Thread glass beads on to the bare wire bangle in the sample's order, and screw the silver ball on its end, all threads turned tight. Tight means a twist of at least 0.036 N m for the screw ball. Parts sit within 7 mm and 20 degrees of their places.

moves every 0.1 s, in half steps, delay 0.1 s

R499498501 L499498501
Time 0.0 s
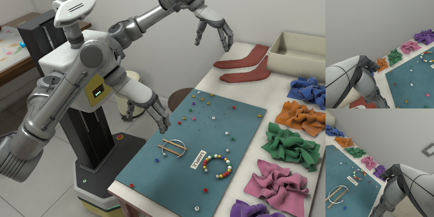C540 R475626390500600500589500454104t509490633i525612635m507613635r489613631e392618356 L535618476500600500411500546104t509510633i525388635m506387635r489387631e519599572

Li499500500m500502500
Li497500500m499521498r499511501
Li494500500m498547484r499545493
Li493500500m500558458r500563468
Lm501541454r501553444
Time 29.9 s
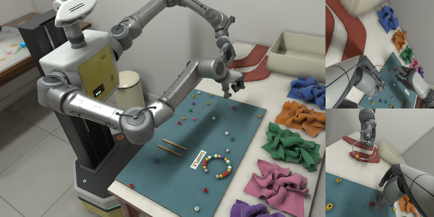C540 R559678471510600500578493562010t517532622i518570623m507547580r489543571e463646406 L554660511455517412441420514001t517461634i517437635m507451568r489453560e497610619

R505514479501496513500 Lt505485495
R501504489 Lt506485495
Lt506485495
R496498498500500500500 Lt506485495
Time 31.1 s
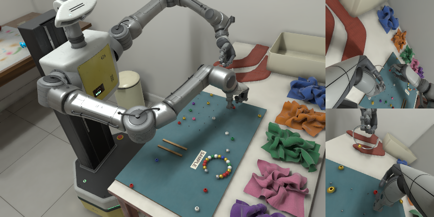C540 R560689467501600501577498564010t517532622i518570623m507547580r489543571e464650408 L554660511455517412442420514001t517461634i517437635m507451568r489453560e497610619

R496516498e499506501 Lt506485495
R496508498 Lt506485495
Lt506485495
R497498500 Lt506485495
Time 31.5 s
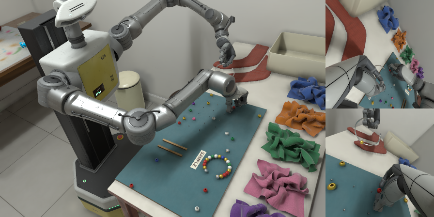C540 R559692467502600501577498564010t517532622i518570623m507547580r489543571e463651408 L554660511455517412441420514001t517461634i517437635m507451568r489453560e497610619

Lt506485495
Rt500502501i500498501 Lt506485495
Rt500504501i500496501 Lt506485495
Rt501504500i501495500 Lt506485495
Rt501505500i501494500 Lt506485495
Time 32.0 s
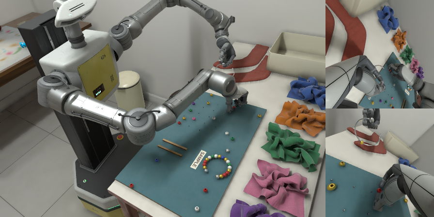C540 R559692468502600501577498564007t517535623i518568624m507547580r489543571e463651408 L554660511455517412441420514001t517461634i517437635m507451568r489453560e497610619

Rt501505500i501494500 Lt506485495
Rt501505500i500495500 Lt506485495
Rt500501499i500498499 Lt506485495
Rt500503498i500495497m500500499r500500499 Lt506485495
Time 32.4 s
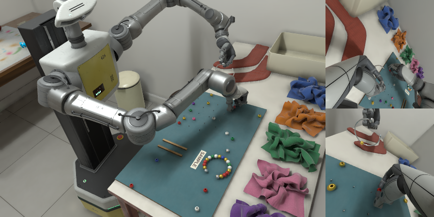C540 R559692468502600501577498564001t518539623i519564625m507547580r489543571e463651408 L554660511455517412441420514001t517461634i517437635m507451568r489453560e497610619

Rt500506497i501493496m500500496r500500497 Lt506485495
Rt500508497i501492496 Lt506485495
R497496500t500507498i501493497m500500497r500500497 Lt506485495
R497490500t500507498m500500497r500500497 Lt506485495
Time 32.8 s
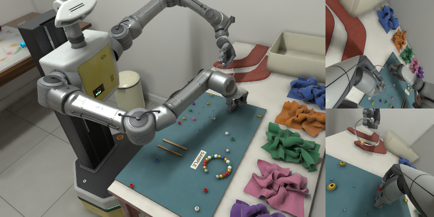C540 R559692467501600501577498564000t518539622i519563623m507547576r489543569e463651408 L554660511455517412442420514001t517461634i517437635m507451568r489453560e497610619

R497478500t500507498m500500497r500500497 Lt506485495
R497462500t500507498m500500497r500500497 Lt506485495
R495446507499502496500t500507498m500500497r500501497 Lt506485495
R490430522499504487500 Lt506485495
